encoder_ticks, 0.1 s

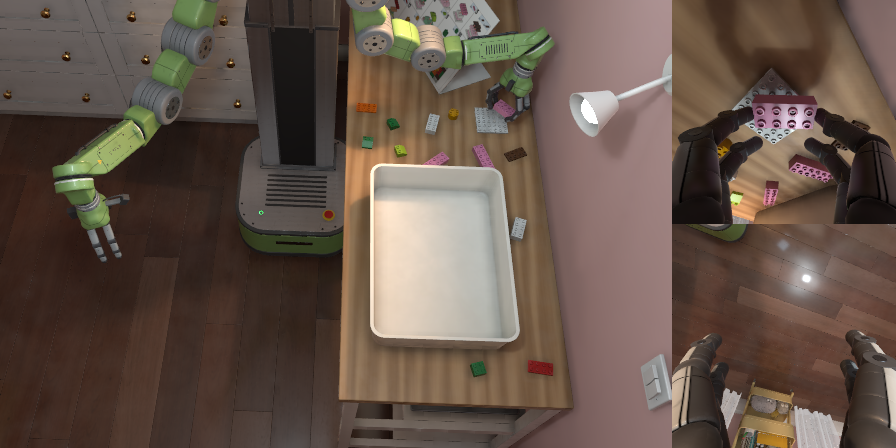R joints 25 36 21 52 127 139 81, 588 -436 157, 0 0 -100, 94 35 0, 126, tips 18 -74 147, 18 74 147, -18 74 147, -18 -74 147. L joints 96 10 41 46 138 135 -98, 69 649 61, 14 -14 -98, 69 72 0, 60, tips 18 38 147, 18 -38 147, -18 -32 146, -18 32 146. Torso joints 721. Base. Camera 1351 134 1648, -48 1 -88, -3 100 3
2336,2454,2285,2638,3495,3625,2974,126,18,-74,147,18,74,147,-18,74,147,-18,-74,147,3139,2161,2519,2571,3614,3581,930,60,18,38,147,18,-38,147,-18,-32,146,-18,32,146,721,0,0,2048

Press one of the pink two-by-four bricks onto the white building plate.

2337,2453,2286,2638,3495,3625,2973,126,18,-74,147,18,74,147,-18,74,147,-18,-74,147,3146,2110,2526,2645,3623,3589,1068,43,18,15,141,18,-5,138,-18,-6,138,-18,6,138,721,0,0,2048
